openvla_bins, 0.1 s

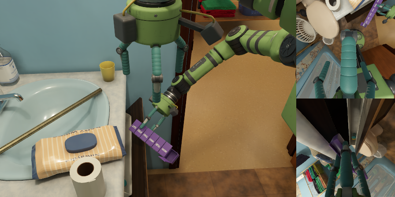R -13 117 987, -64 75 -16, 33 45 83, 34. L 10 -32 462, 1 78 62, -6 -62 78, 102. Camera 1439, -1 -78 -62

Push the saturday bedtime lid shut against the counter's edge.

128 115 131 125 133 142 0 128 128 128 128 128 128 255
